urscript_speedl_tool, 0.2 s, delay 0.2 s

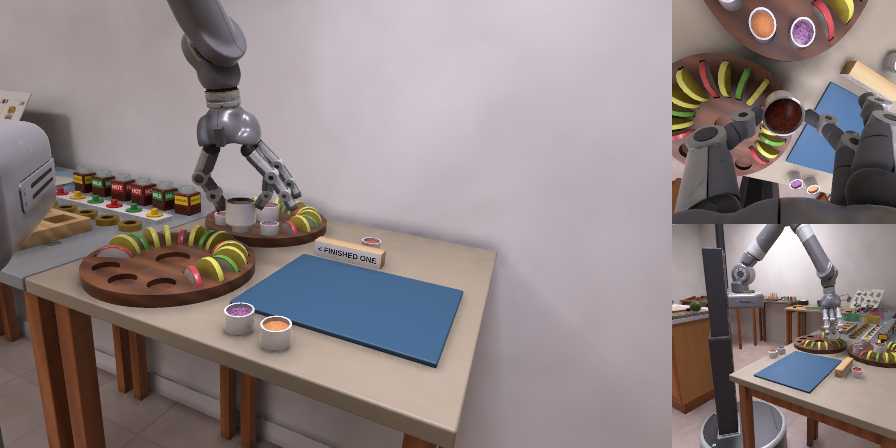R -171 207 793, 13 98 14, 99 -12 -3, 53, tips 0 -40 176, 30 103 172, 0 37 178, -30 103 173. Base. Camera 333, 2 29 96, 100 -7 0

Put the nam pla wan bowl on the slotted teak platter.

speedl(in_tool([-0.116, -0.198, -0.013, 0.00, -0.01, 0.04]), a=5)
rq_move(191)
set_thumb([0.000, 0.000, 0.000])
set_index([0.000, 0.000, 0.000])
set_middle([0.000, 0.000, 0.000])
set_ring([0.000, 0.000, 0.000])
set_base([0.000, 0.000, 0.00])
